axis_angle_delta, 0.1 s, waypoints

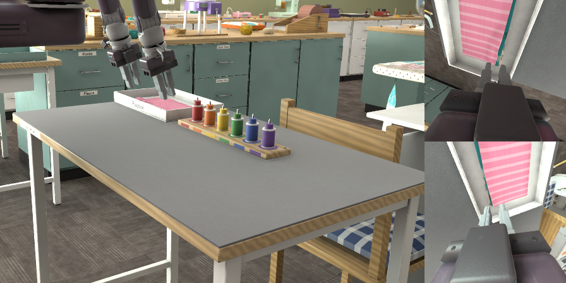R 495 80 73, 30 -1 -95, 95 -2 30, 20. L 498 294 72, 30 -1 -95, -95 2 -30, 20. Base. Camera -353 -1255 378, 58 76 -28, 80 -60 3

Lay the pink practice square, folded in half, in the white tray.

right position: -1.3 0.1 3.3; rotation: 0.03 1.00 -0.01 7.3
left position: -1.3 0.1 3.3; rotation: 0.03 1.00 0.00 7.1
base: 0.0 0.0 0.0
